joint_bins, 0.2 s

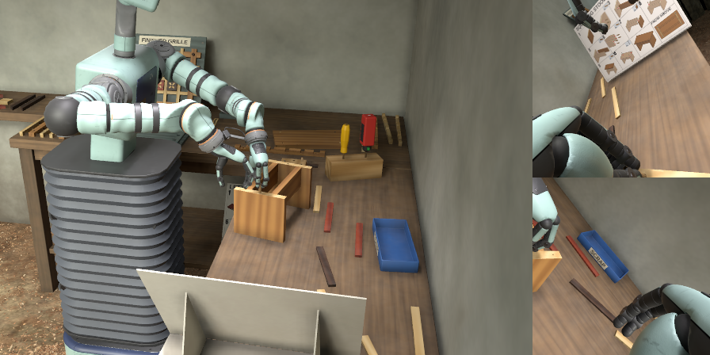R joints 15 102 -7 113 104 -58 37, 465 -408 250, 1 1 -100, 99 17 1, 44, tips 13 11 104, 17 67 106, 4 68 105. L joints 80 -1 -53 64 70 -71 32, 500 -230 170, 3 -7 -100, -50 86 -7, 0, tips 13 -31 104, 18 -42 105, 3 -46 105. Torso joints 240. Base. Camera 745 -1772 893, -13 90 -41, 99 15 2

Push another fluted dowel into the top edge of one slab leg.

128 128 128 128 128 128 128 141 128 128 128 128 128 128 128 128 128 128 128 128 128 128 128 128 14 128 130 128 128 126 128 128 127 128 128 128 128 128
